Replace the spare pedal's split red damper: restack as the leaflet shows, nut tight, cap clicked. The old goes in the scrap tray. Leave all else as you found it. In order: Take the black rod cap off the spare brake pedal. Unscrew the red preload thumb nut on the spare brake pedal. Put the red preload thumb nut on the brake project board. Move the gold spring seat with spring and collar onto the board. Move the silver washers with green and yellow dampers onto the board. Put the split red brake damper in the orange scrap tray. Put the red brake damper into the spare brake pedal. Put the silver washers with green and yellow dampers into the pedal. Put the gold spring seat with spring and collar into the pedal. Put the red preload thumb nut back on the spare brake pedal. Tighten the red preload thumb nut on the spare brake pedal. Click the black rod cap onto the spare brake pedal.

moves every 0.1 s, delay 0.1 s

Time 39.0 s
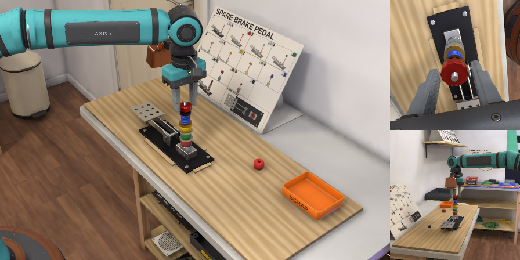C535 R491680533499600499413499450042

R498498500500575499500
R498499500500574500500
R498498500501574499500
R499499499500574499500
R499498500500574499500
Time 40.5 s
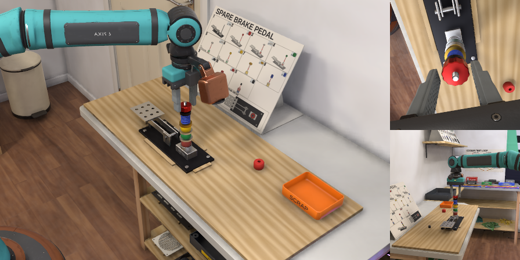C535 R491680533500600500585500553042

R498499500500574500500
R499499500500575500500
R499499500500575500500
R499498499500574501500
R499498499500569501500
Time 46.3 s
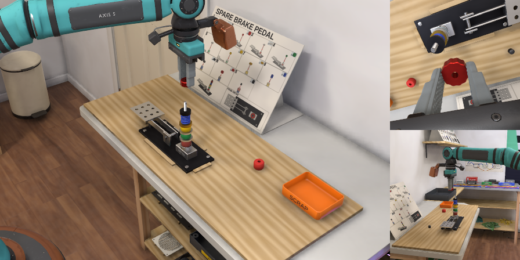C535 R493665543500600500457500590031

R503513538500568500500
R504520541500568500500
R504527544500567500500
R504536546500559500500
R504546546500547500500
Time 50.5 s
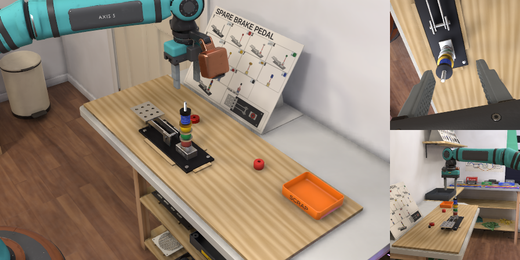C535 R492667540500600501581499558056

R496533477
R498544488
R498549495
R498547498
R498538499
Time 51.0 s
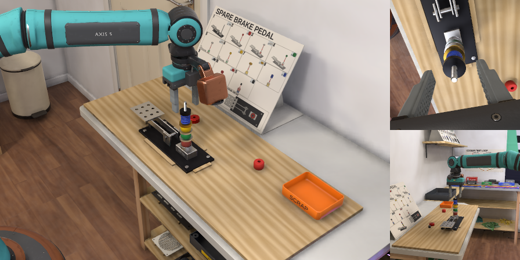C535 R492682533500600500581500559056

R498529499
R499520499
R499513500
R499508500
hold
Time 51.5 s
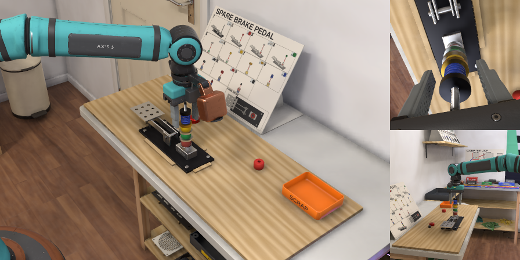C535 R492693533500600500581500558056

hold
hold
R499498500500500500460
R499498500500500500460
R499498500500500500460
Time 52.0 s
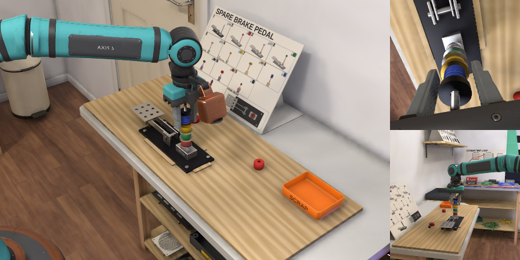C535 R491693533500600500581500558035

R498499500500500500490
R498499499500500500490
R498499499500500500490
hold
R499499500
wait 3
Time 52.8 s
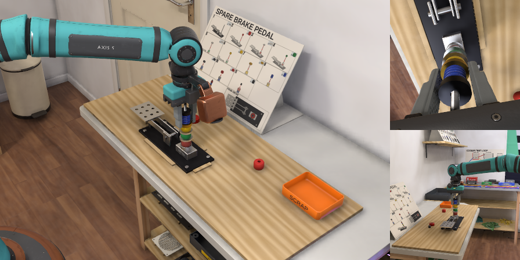C535 R491693533500600500581500558035

hold
R499495500
R499490500
R498480499
R498470499
R498462499
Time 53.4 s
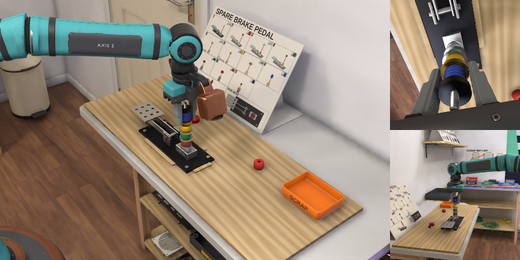C535 R491690533500600500581500558035

R499457500
R499455500
R499455501
R500459506
R503466512
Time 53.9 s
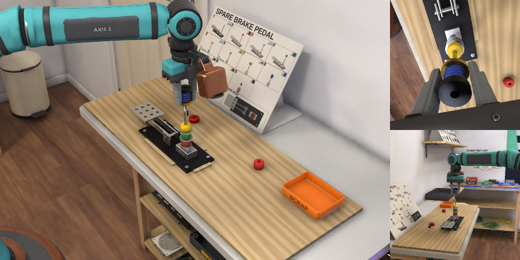C535 R491674533500600500581500558035

R507477524
R511488534
R514501543
R515512546
R515524546
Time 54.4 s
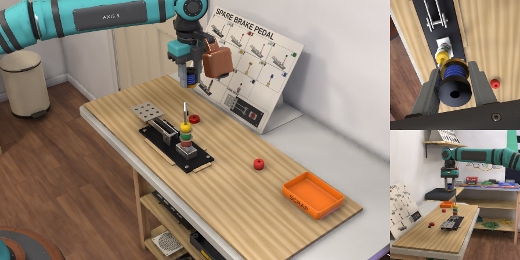C535 R496668544500600500581500558035

R514531543
R512539539
R511543534
R509548529
R507551524
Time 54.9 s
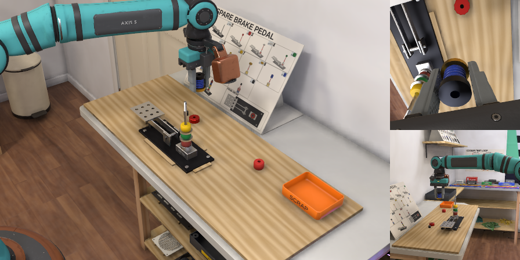C535 R502682560500600500581501559035

R505553520
R504555516
R502554511
R501551507
R500545503
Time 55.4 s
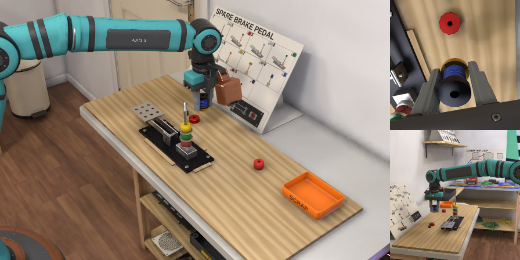C535 R504704568500600500581500559035

R499539502
R499531501
R499523500
R499516500
R499510499
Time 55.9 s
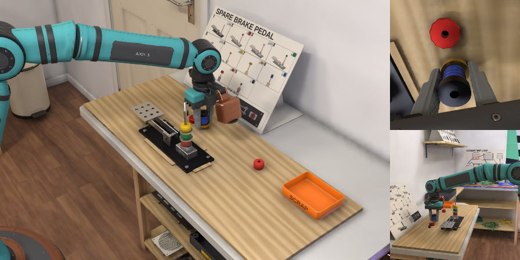C535 R504719568500600500581500558035

R499505500
hold
hold
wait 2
R498499500500500500516
hold
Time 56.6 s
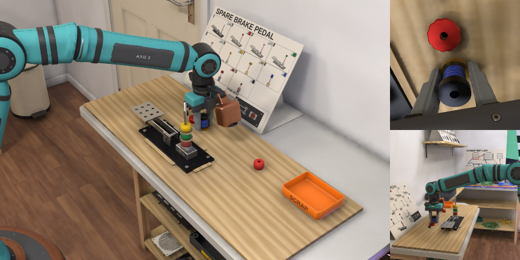C535 R504721568500600500581500558035

hold
R499499499
hold
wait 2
R499492500
R499485500
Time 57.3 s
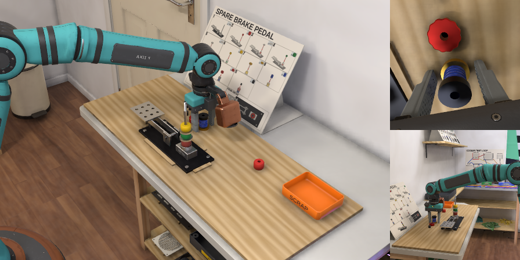C535 R504721568500600500581500558051

R498470499
R498456499
R497442496
R497433493
R495429487502502501500
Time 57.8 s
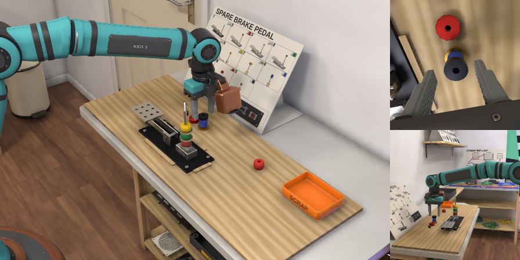C535 R504707568500600500581500558051

R492428482504504503509
R488430474507508505500
R486434468510511507500
R484441463513514508500
R483449460515515508500
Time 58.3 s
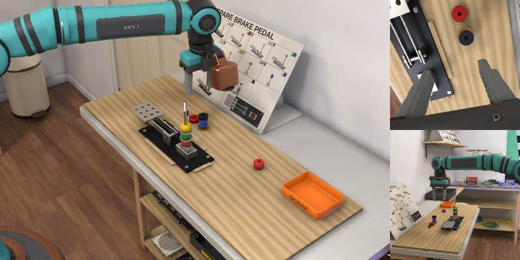C535 R501680559495600508586500551060

R481459457517516508500
R482469457517516508500
R483480458517516507500
R485491462515514505500
R487505467511510503500
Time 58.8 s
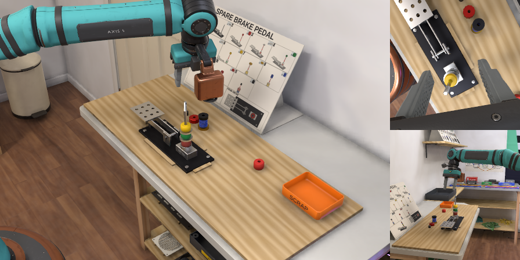C535 R494666542490594533595500531060

R489518473507507502500
R493534482
R496547490
R498555496
R498558499
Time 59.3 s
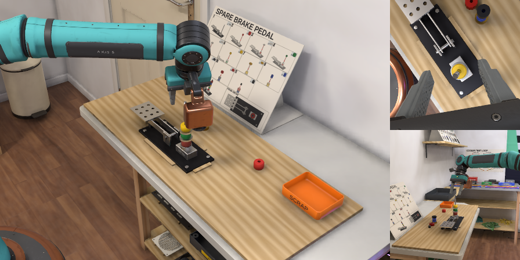C535 R491677534490591541597500523060

R498557499
R498553499
R498543499
R498533500
R498523500
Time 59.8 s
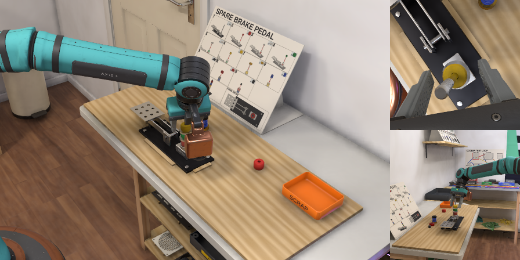C535 R491699534490591541597500523060

R499516500
hold
hold
hold
R499499500500500500460
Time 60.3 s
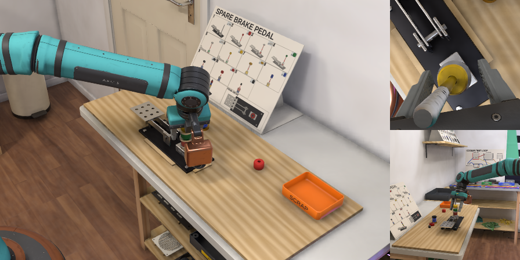C535 R491704534490591541597500523060

R499499500500500500460
R499499500500500500460
R499499499500500500490
R499499499500500500490
R498499499500500500490
hold
hold
R499499500
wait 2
R499495500
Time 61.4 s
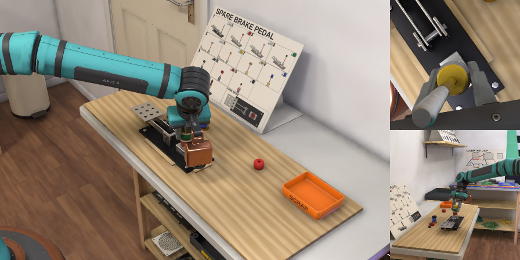C535 R491704534490591541597500523035

R499489500
R498479500
R498469500
R498461500
R499456500
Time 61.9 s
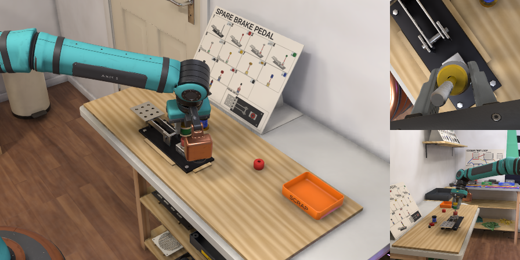C535 R491698534490591541597500523035

R499454500
R499453500
R499453500
R498453500
R499455501500498500500
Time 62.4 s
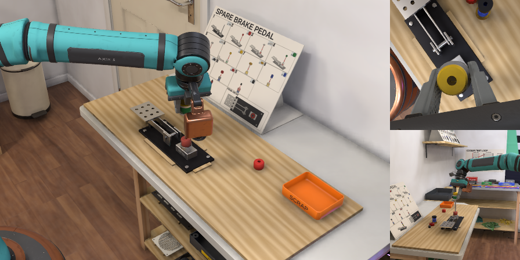C535 R491680534490591541597500523035

R501457503500495500500
R506465509500490500500
R512474515501486500500
R520489524501482500500
R526503530501480500500
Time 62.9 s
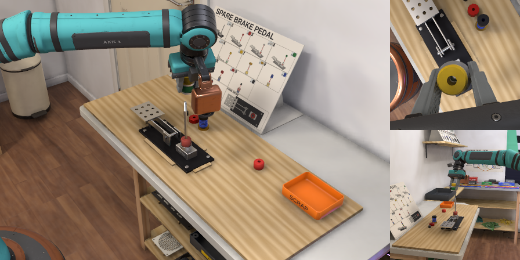C535 R494666537486591539594500533035

R528518533500480500500
R528529533500482500500
R525538529500486500500
R523544526501490500500
R519549521
